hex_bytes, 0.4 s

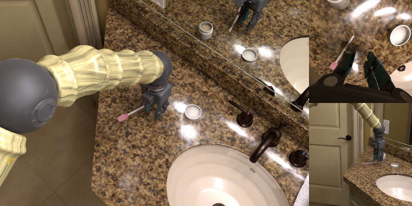R 15 1011 568, 0 100 0, 78 0 -62, 31. Camera 1067, 1 87 50, 100 -1 0

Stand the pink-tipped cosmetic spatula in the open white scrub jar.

8706E38127F77E698DB84
